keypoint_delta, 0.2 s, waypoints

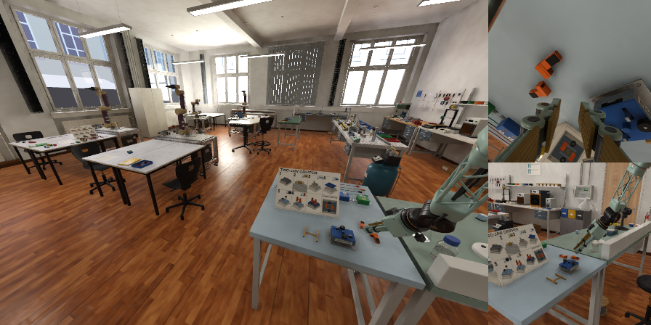R 676 651 672, -2 78 63, -92 23 -31, 31. Base. Camera 761, 0 38 93, 100 0 0

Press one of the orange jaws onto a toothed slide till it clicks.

R509502500531499491525493517 B500500500
